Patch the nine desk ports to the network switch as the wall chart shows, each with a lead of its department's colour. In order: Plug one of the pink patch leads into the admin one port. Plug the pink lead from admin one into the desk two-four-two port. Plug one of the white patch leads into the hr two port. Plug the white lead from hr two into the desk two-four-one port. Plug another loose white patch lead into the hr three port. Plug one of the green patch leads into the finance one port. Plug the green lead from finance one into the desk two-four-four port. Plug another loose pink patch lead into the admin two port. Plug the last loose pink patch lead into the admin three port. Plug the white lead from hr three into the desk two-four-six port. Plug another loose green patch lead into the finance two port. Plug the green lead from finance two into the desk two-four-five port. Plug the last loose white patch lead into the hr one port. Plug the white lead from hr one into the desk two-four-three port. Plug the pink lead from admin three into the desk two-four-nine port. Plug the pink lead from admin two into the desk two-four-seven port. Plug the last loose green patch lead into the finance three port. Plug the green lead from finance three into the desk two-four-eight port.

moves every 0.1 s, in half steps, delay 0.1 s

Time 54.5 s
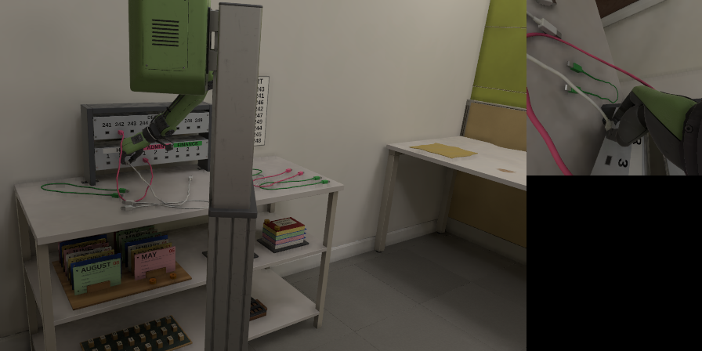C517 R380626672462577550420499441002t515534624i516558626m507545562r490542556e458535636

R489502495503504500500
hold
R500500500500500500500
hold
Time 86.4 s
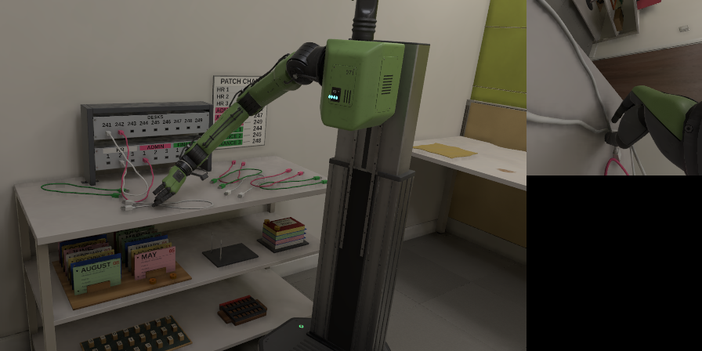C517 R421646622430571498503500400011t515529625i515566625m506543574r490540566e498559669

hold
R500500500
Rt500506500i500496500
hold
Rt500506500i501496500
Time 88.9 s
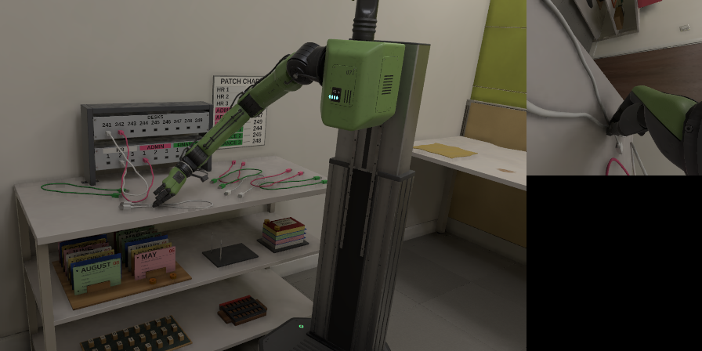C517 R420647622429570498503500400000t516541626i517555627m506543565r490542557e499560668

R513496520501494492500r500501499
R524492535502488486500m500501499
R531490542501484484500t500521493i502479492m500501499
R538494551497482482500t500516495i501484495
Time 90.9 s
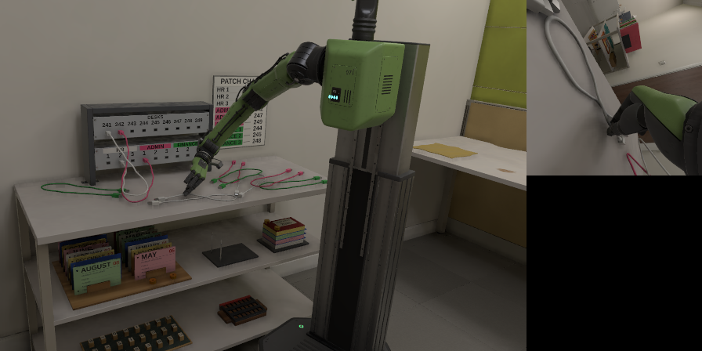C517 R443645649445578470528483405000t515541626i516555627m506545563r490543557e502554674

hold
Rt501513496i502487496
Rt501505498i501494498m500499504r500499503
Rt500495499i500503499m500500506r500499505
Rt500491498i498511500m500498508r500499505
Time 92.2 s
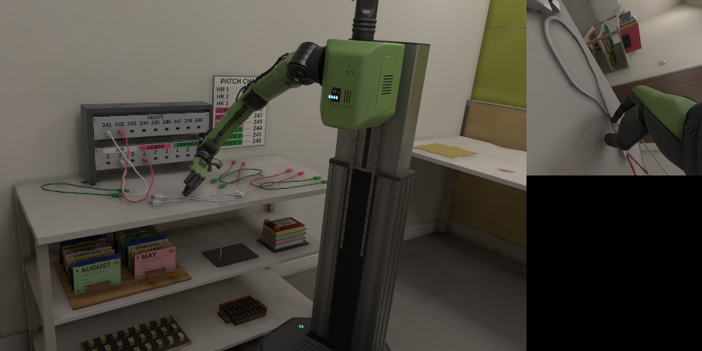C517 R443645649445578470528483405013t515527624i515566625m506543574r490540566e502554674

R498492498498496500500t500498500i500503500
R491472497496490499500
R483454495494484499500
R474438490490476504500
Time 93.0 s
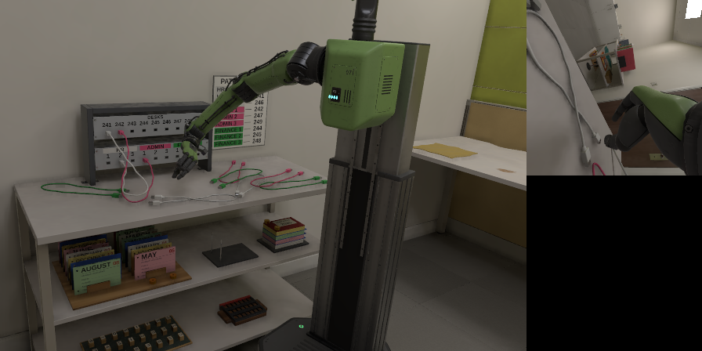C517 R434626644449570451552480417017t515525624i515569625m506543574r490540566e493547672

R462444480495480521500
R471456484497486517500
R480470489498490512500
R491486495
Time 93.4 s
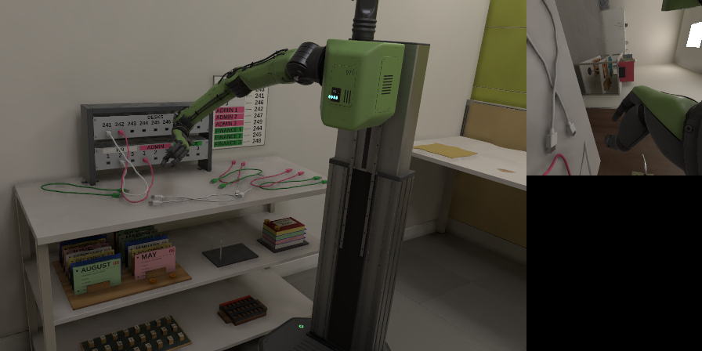C517 R426614640447561441566487426017t515525624i515569625m506543574r490540566e487542669

hold
hold
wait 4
R500502500
R500514500e500516500
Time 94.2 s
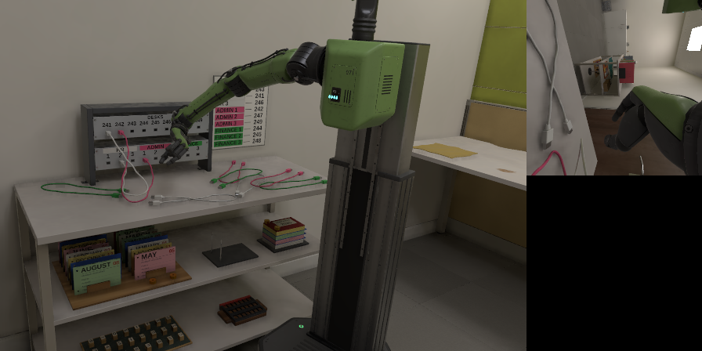C517 R425614640446560441566487426017t515525624i515569625m506543574r490540566e486542668

R502530500e500534500
R500546500e502544502
R498554500e502548502
R498554500e502550502
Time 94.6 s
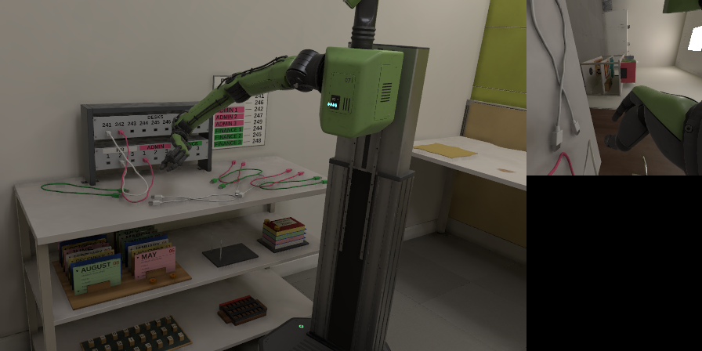C517 R426621640446560441566487426017t515525624i515569625m506543574r490540566e487547669

R500550500e502548500
R500542500e500546500
R498530500e498540498
R498514500e498520498
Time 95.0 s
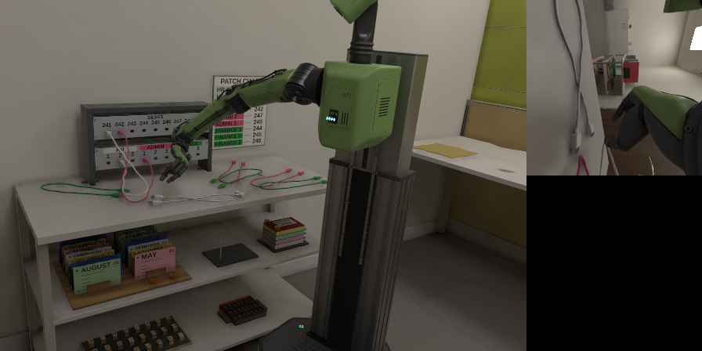C517 R426631640446560441566487426017t515525624i515569625m506543574r490540566e487558669

R500502500e500506500
hold
hold
hold
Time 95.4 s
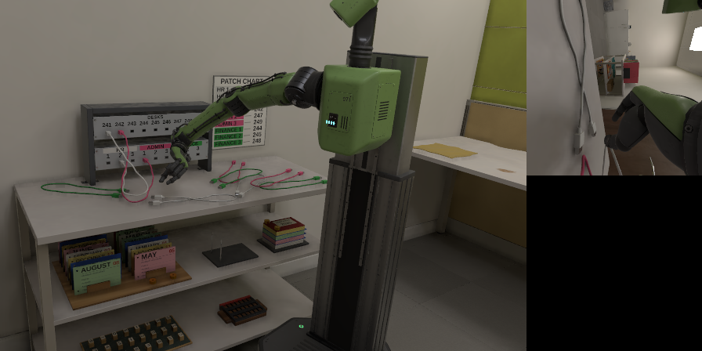C517 R425632640446560441566487426017t515525624i515569625m506543574r490540566e486560668

R497512494502502502500
R494522489505506503500
R496524490505508503500
R497520494503506504500
hold
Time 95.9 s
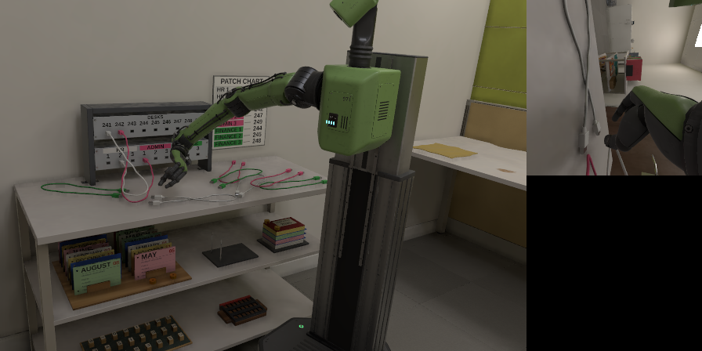C517 R425635638443561444564490424017t515525624i515569625m506543574r490540566e487561669

R500504500
hold
hold
R499486506505494495500
R498474511511488490500
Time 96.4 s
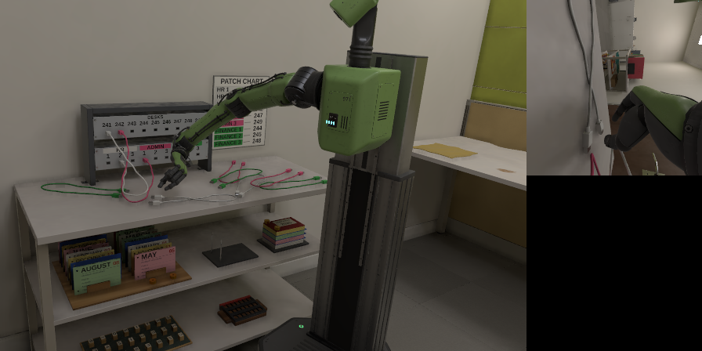C517 R425636638442561446563491423017t515525624i515569625m506543574r490540566e488561669

R498468512512486488500
R500474510510488488500
R499484506507494493500
hold
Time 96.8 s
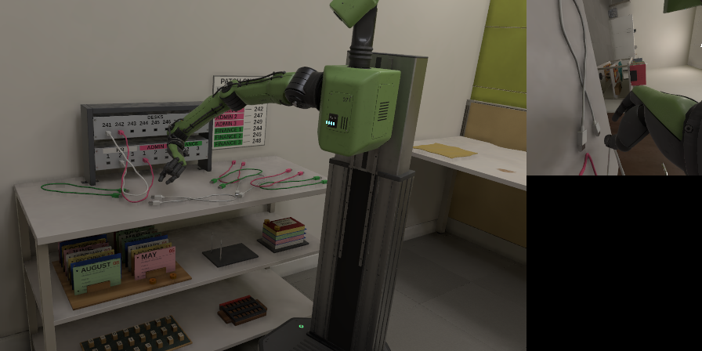C517 R425631641452569446569492428017t515525624i515569625m506543574r490540566e483555667

hold
hold
B496500501
B485500505
B469500512
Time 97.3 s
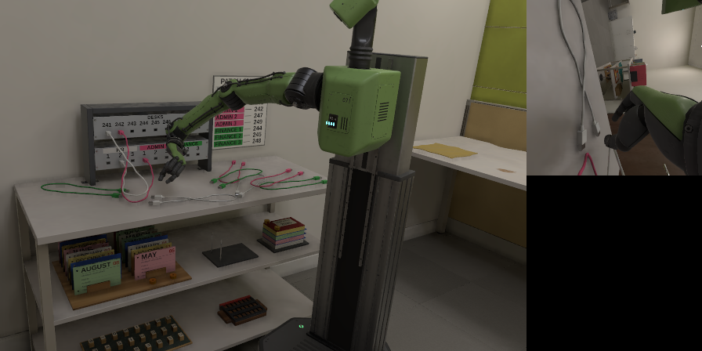C517 R424631641453570447569492428017t515525624i515569625m506543574r490540566e483554667

B455499517
B445499520
B442499521
R500500498 B446499520
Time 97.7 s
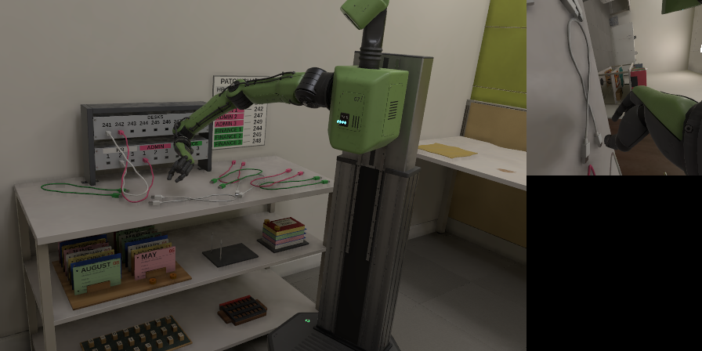C517 R434631647455570444572492431017t515525624i515569625m506543574r490540566e490554675

R500500498 B455499517
B468500512
B485500505
hold
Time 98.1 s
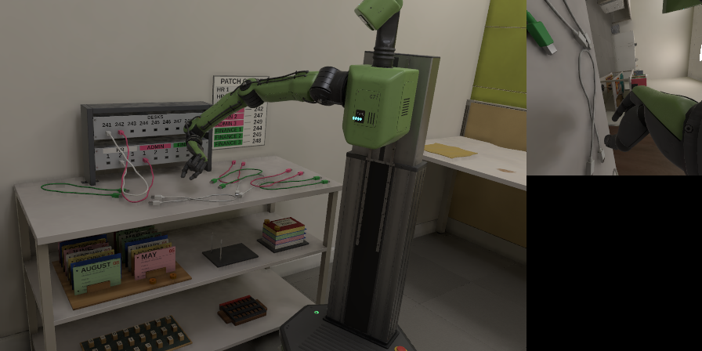C517 R444630655457570442575492435017t515525624i515569625m506543574r490540566e499554686

hold
hold
hold
hold
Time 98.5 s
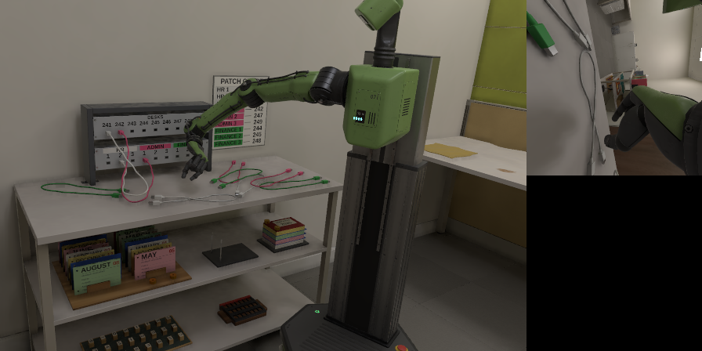C517 R444631654458570442575492435017t515525624i515569625m506543574r490540566e499554686

hold
hold
R489498489506504496500
R476496475513510491500
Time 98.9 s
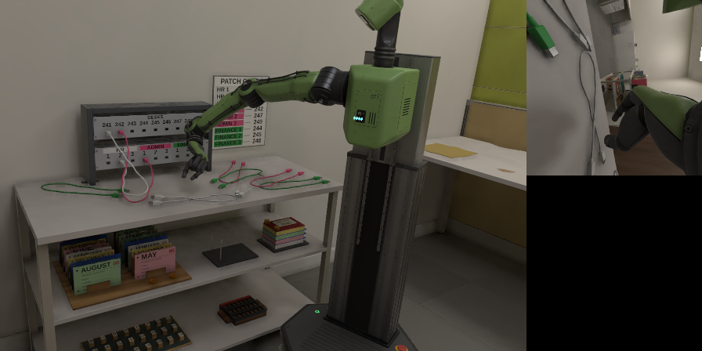C517 R444631654457570442575492435017t515525624i515569625m506543574r490540566e499554686

R466496462519514489500
R461496454521518489500
R459500452523522489500
R461504454524524493500
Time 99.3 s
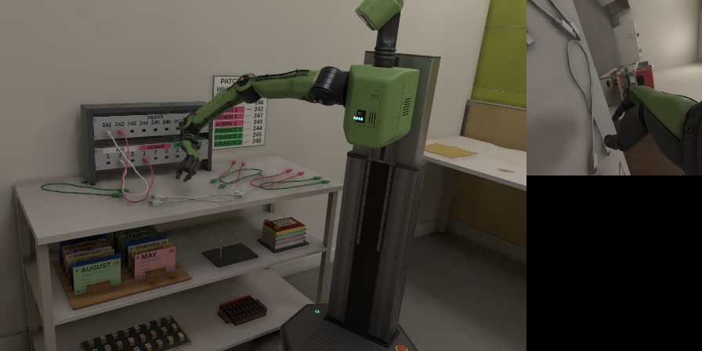C517 R438631648458579456568495427017t515525624i515569625m506543574r490540566e495548682

R472512466518522499500
R483520477512518505500
R491520489508512508500
R496514494506506506500
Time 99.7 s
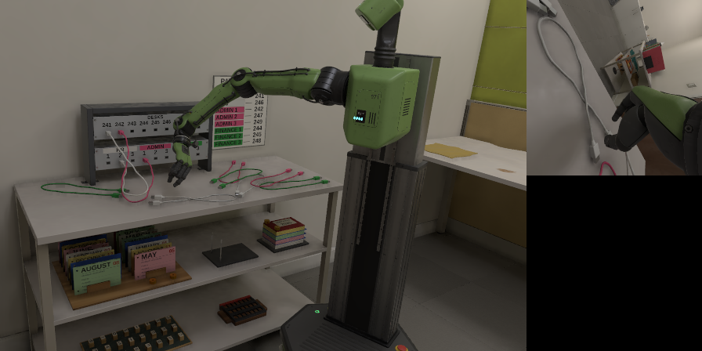C517 R431633641454585474556504417017t515525624i515569625m506543574r490540566e491544678

R498508498
hold
hold
hold
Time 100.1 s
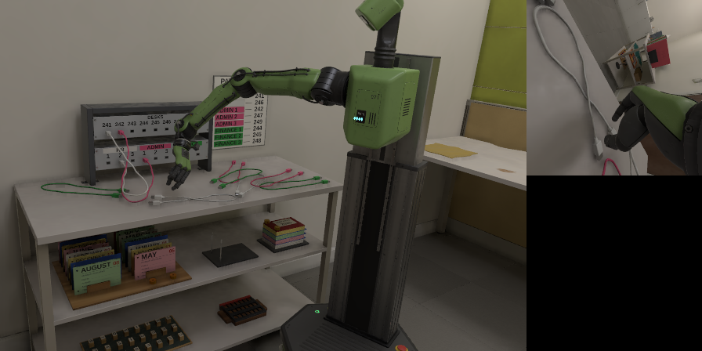C517 R431636641452585477554508416017t515525624i515569625m506543574r490540566e491544678

hold
hold
hold
R507498486494498500500
R514494473486496501500
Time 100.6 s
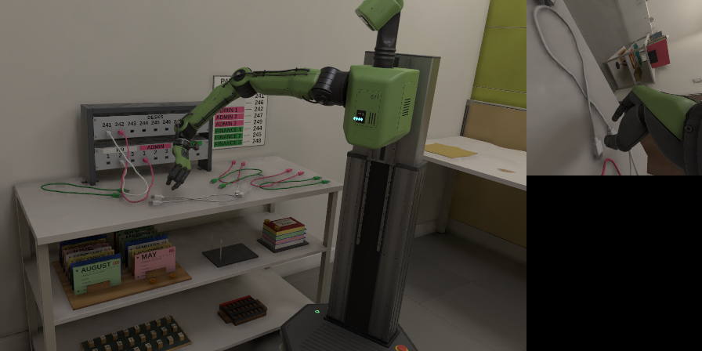C517 R431635640452584476554507416017t515525624i515569625m506543574r490540566e492544678

R516494471484494501500
R515494475486494503500
R511496483
hold
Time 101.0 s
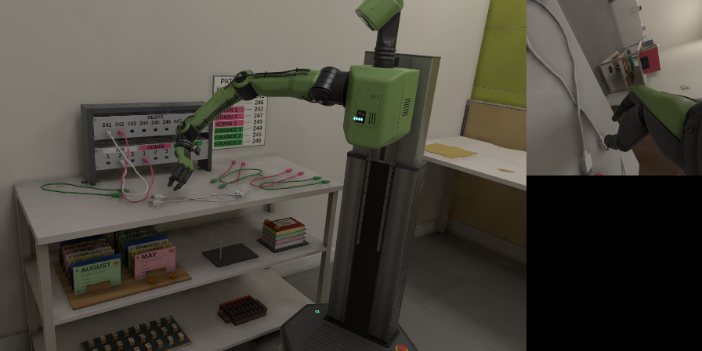C517 R433634634452581466557500418017t515525624i515569625m506543574r490540566e493546680

hold
hold
B501500499
B509500490
B523499474
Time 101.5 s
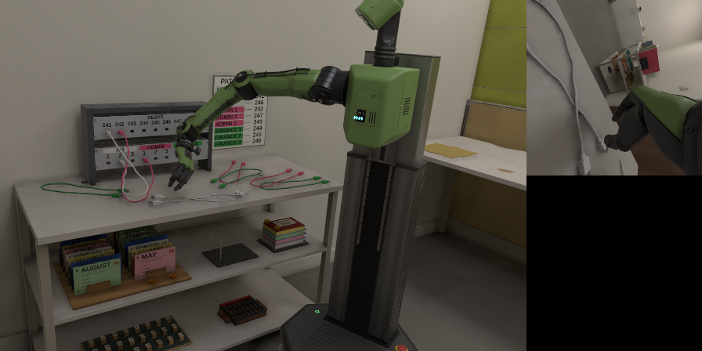C517 R434634634452581466557500418017t515525624i515569625m506543574r490540566e493546680

R498502500 B538498455
R496504498500500498500 B550497443
R496502501 B556497437
B556497437
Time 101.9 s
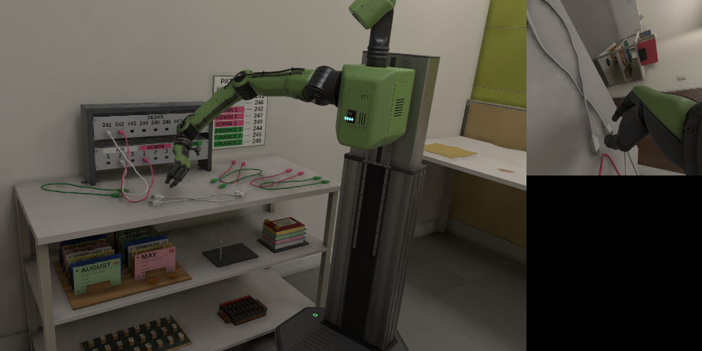C517 R428634643448581472547500412017t515525624i515569625m506543574r490540566e492546682

B550497442
B539498454
B525499472
R504498499
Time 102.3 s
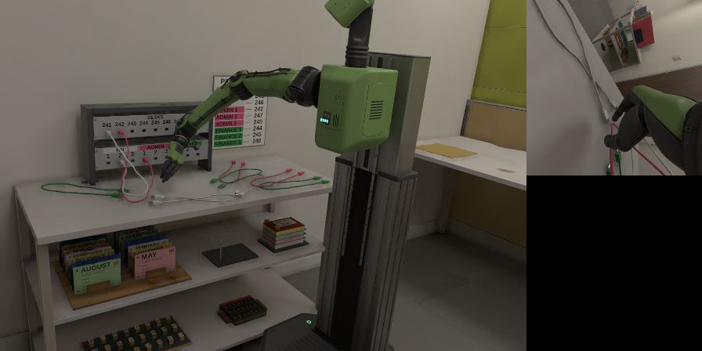C517 R420634657445581481532499405017t515525624i515569625m506543574r490540566e490547684

R503498497
hold
hold
hold
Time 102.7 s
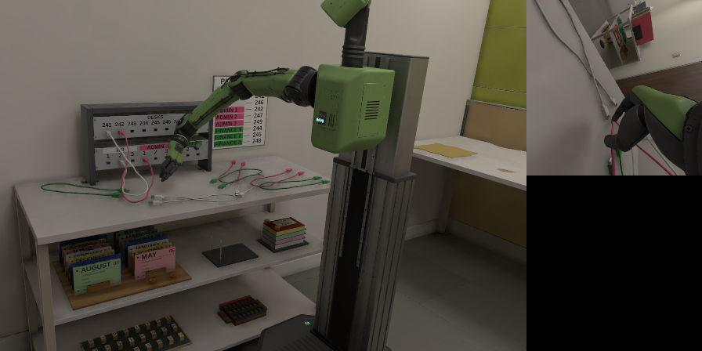C517 R420634658444581482530499405017t515525624i515569625m506543574r490540566e490547684

hold
hold
R504496483493498503500
R508494465486494508500
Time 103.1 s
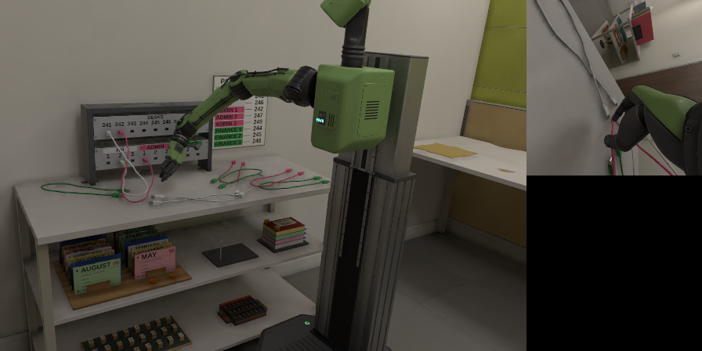C517 R419634658444581482530499405017t515525624i515569625m506543574r490540566e490547684

R511494449478492510500
R512494440475494514500
R509504443480498516500
R506514453489504515500
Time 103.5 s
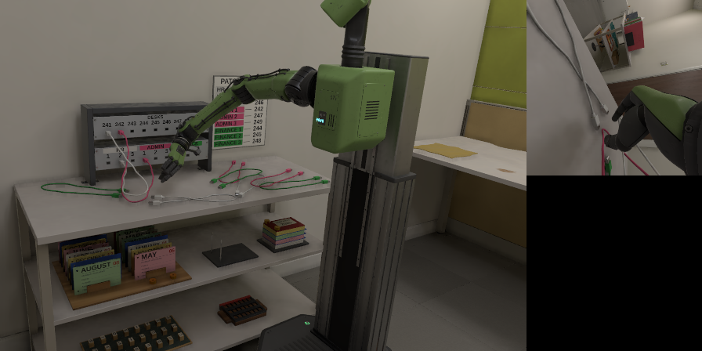C517 R421633648440574469535489407017t515525624i515569625m506543574r490540566e493552686

R504518471497506510500
R501516487502506506500
R500508496
R499502498
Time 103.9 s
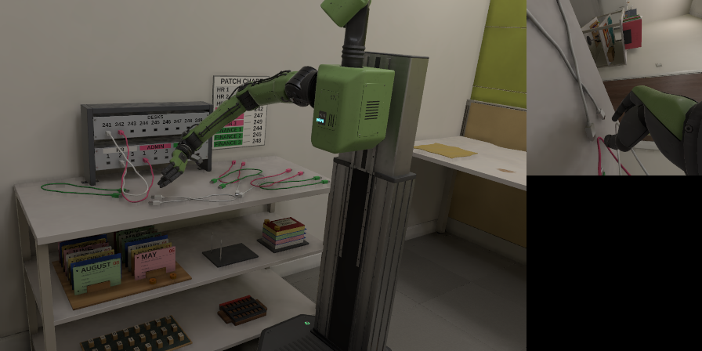C517 R421636641433567468532488406017t515525624i515569625m506543574r490540566e497557687

hold
hold
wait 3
R499512498503508501500
R497524497505514502500t501501500
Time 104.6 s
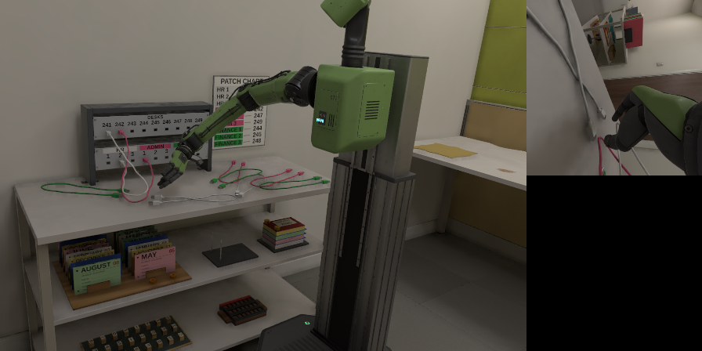C517 R421636641433567469532488406017t515525624i515569625m506543574r490540566e497558687

R497532497508518505500t501505499i500496499m500500499r500500499
R497534497509520507500t500501500i499499500m499500500r500500501
R498530494509520507500t500505499i500496499m500500499r500500499
R498526494508516505500t500499501i500500501m500500501r500500501
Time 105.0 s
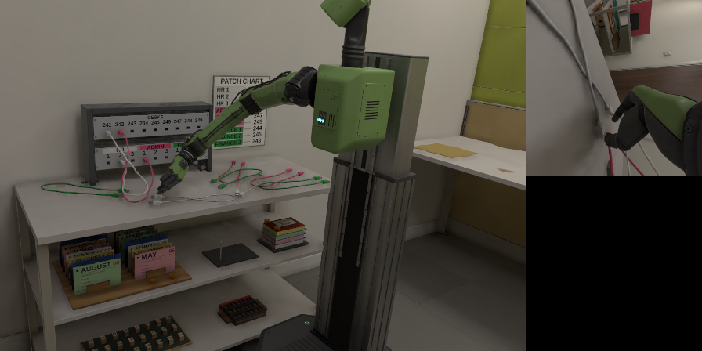C517 R420643641427566483519495402013t515527624i515568625m506543574r490540566e502563688

R499520496507512506500t500504499i500496499m500501500r500500499
R499516498504510505500t500498501i500501501m500500501r500500501
hold
hold
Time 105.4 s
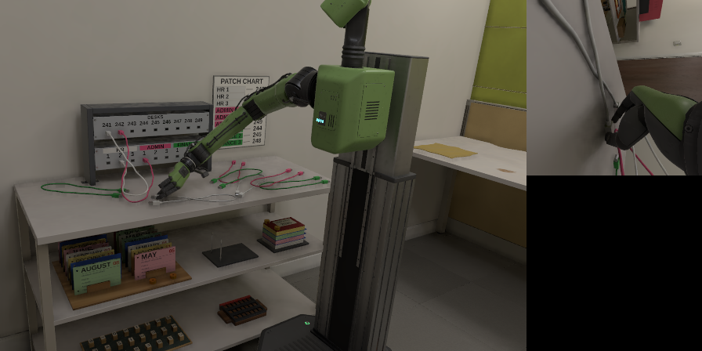C517 R420647641423564491511499401011t515529624i515566625m506544574r490540566e504567688

Rt500499500
hold
Rt500505500i500495500
Ri500494500
Rt500505500i500493500
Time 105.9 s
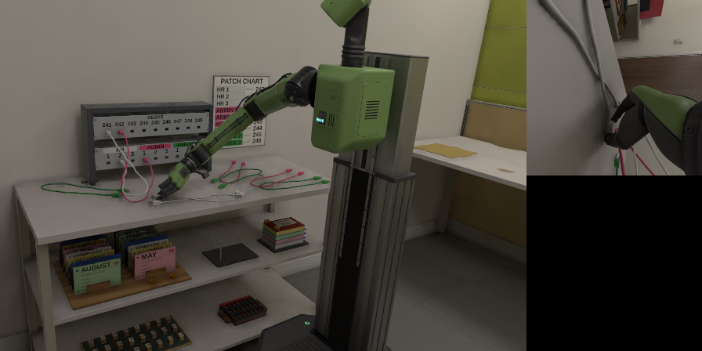C517 R420647641423564492510499401011t515529625i515565626m506543574r490540566e504567688

Rt500505500i501493500
Rt500505500i501493500
Rt500506498i501492497r500500499
Rt502519492i503480491m500500497r500500497
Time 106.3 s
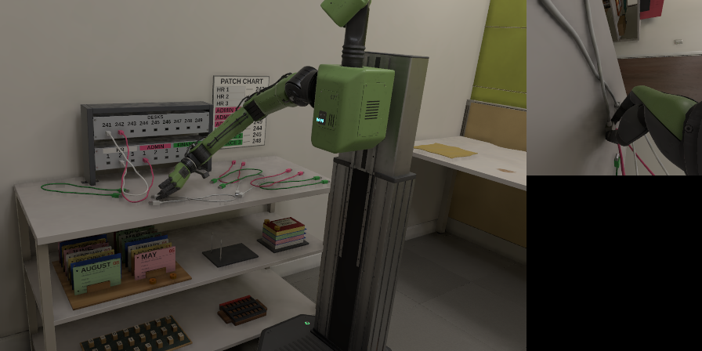C517 R420647641423564492510499401004t515532625i516560627m506543574r490540566e504567688

Rt504532485i506469483
Rt505536483i507467482m500500497r500500497
Rm500500497r500500497
R499498498m500500497r500500497
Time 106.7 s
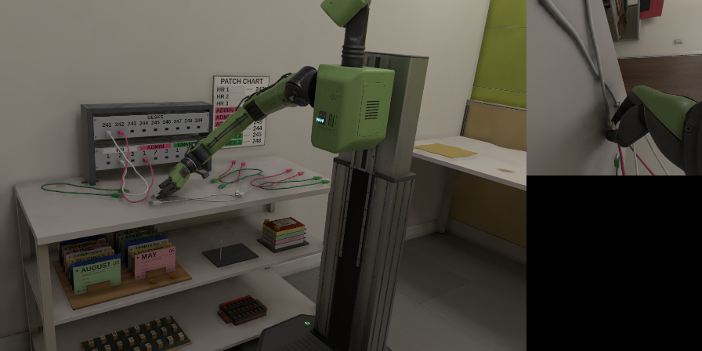C517 R420647641423564492510499401002t515534624i516558625m506543571r490540563e504567688

R500488500497492497500m500500497r500500497
R501474504493484492500m500500497r500501497
R506462511492478484500
R512456515492474478500m500500497r500501497
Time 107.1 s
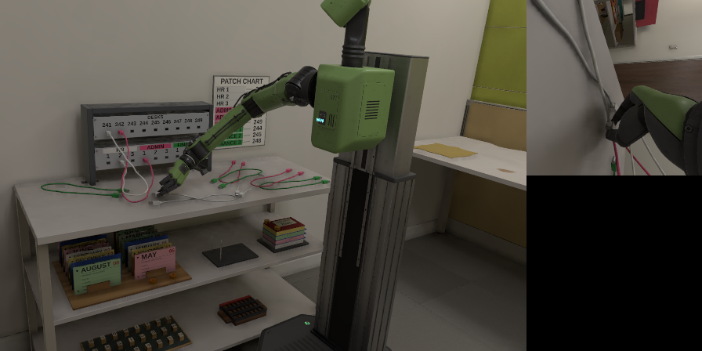C517 R420643641427566484517496402002t515534624i516558625m507544568r490541559e502564688

R524460525492474469500
R537466535496476461500m500500497r500501498
R540474538500482460500
R534480534501488463500
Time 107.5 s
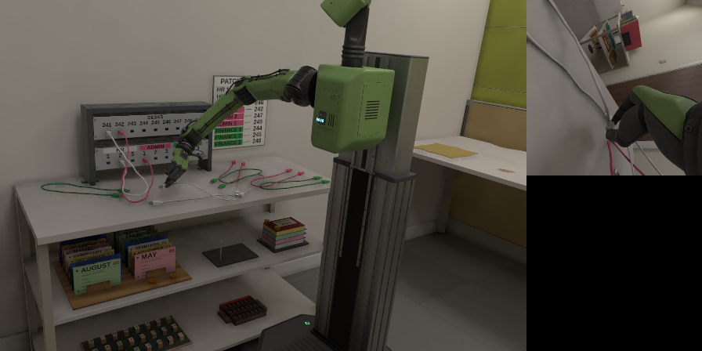C517 R427636646448580470532485407002t515534624i516558625m507544564r490542556e494552686

R527486526502492471500m500501499r500501500
R520488520502494478500
R512494510501498487500
hold
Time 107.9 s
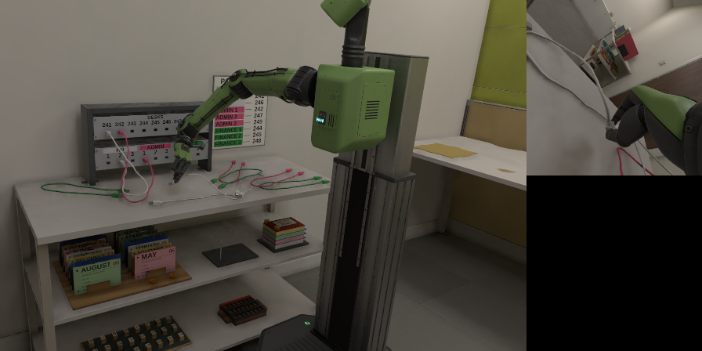C517 R433633652466589468534480408003t515534624i516558625m507545563r490543556e489546684

hold
hold
R500494500
R500482500e500484500
R500466500e500468500
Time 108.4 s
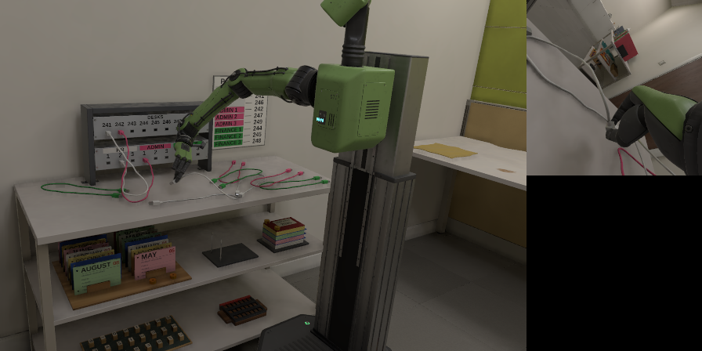C517 R433633652467589468533480408003t515534624i516558625m507545563r490543556e489545684

R502452499e497456499
R502442499e497452499
R502442499e497452499
R504448499e497454499
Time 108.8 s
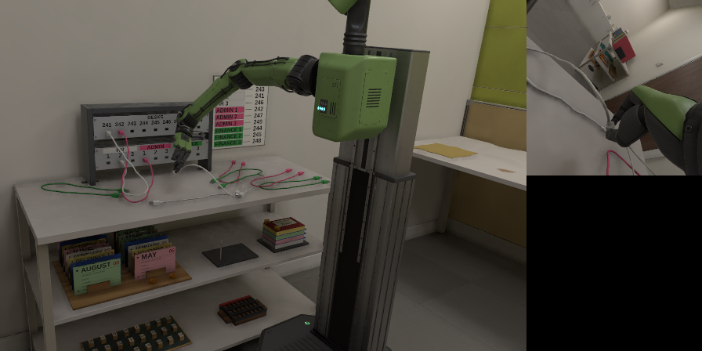C517 R433622652468589468534479408003t515534624i516558625m507545563r490543556e489537684

R504458499e500456500
R504472499e503464501
hold
R500498500
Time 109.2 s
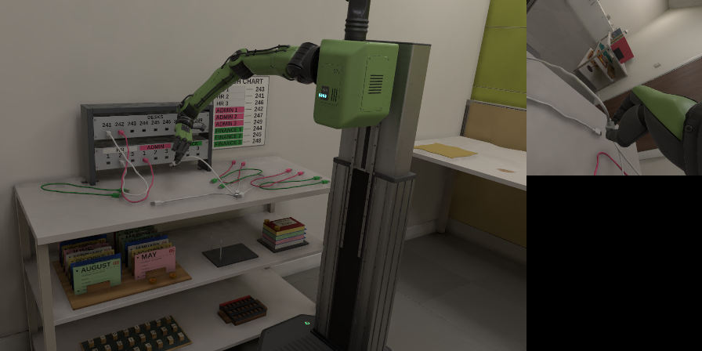C517 R433615652467589468533480408003t515534624i516558625m507545563r490543556e489527684

hold
hold
hold
B500500504
